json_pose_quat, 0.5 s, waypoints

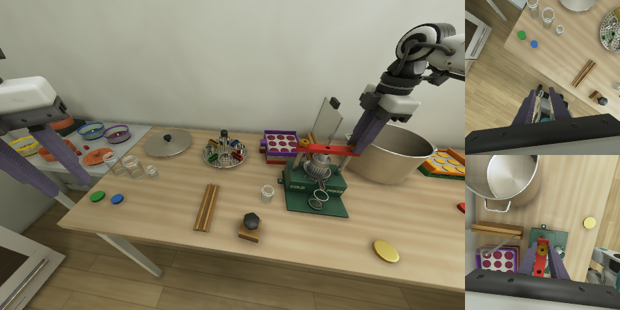R 532 -380 206, 0 0 -100, -99 15 0, 28. L 333 301 277, 0 0 -100, 57 -82 0, 36. Base. Head 0 41. Camera 154 0 502, 75 0 -66, 0 -100 0
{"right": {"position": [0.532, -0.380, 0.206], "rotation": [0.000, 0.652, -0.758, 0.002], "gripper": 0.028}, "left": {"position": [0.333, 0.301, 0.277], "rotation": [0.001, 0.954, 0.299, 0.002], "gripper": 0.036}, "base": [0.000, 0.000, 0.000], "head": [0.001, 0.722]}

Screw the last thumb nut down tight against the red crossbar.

{"right": {"position": [0.532, -0.380, 0.204], "rotation": [0.001, 0.200, -0.980, 0.002], "gripper": 0.020}, "left": {"position": [0.332, 0.303, 0.277], "rotation": [0.000, 0.953, 0.303, -0.003]}}
